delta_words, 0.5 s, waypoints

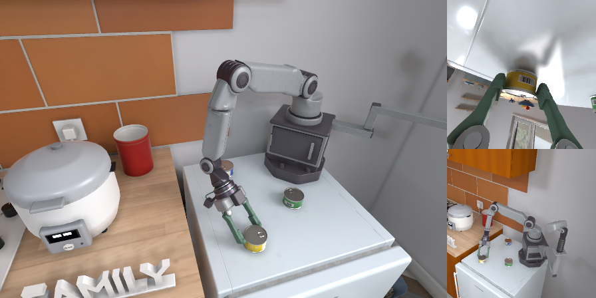R 80 591 459, 50 74 -46, 67 1 75, 59. Camera 627, 1 56 83, 100 -2 0

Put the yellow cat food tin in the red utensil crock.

R left 61 up 130 away 45 tipaway 9 cw 7 tipleft 15 close 11
